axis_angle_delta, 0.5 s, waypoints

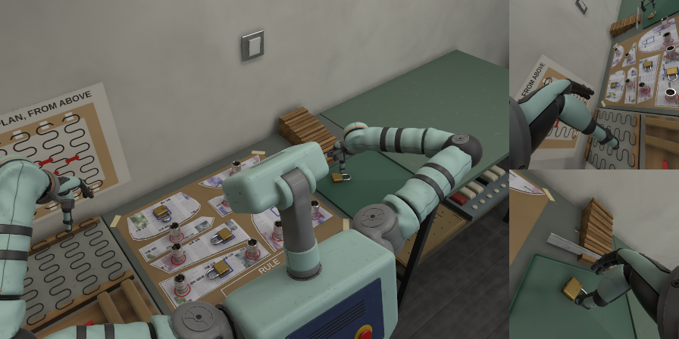R 500 -464 873, 0 0 -100, 90 -44 0, 53, tips 13 6 104, 17 72 105, 3 72 105. L 465 328 1142, 0 0 -100, -77 64 0, 81, tips 13 10 103, 18 -89 104, 3 -90 105. Base. Camera -291 334 1800, 65 -39 -65, -53 -84 -3

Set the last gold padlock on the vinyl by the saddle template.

right position: 0.0 -0.4 -3.5; rotation: -0.86 -0.49 -0.15 0.2; gripper: 5.3; thumb: 0.0 0.0 0.0; index: 0.0 0.0 0.0; middle: 0.0 0.0 0.0
left position: 0.0 0.0 0.0
base: 0.0 0.0 0.0
